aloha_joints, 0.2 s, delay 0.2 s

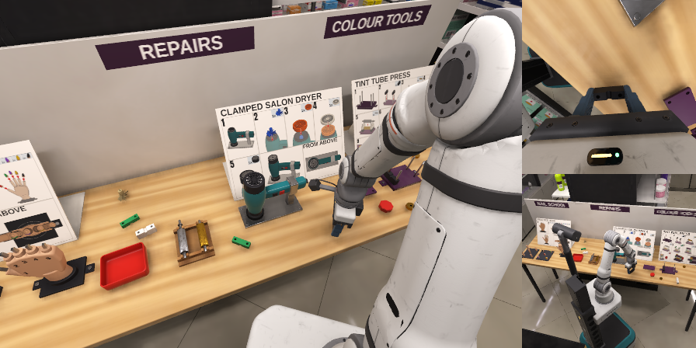R joints -8 19 134 0 27 98, 424 52 38, 0 0 -100, 100 1 0, 53. Torso joints 479. Base. Camera 0 170 669, 65 17 -74, 25 -97 0
[-0.142, 0.334, 2.338, -0.004, 0.469, 1.710, 0.48, 0.479, 0.000, 0.000, 0.000]

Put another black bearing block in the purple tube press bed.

[0.011, 0.340, 2.129, 0.001, 0.670, 1.425, 0.38, 0.479, 0.000, 0.000, 0.000]
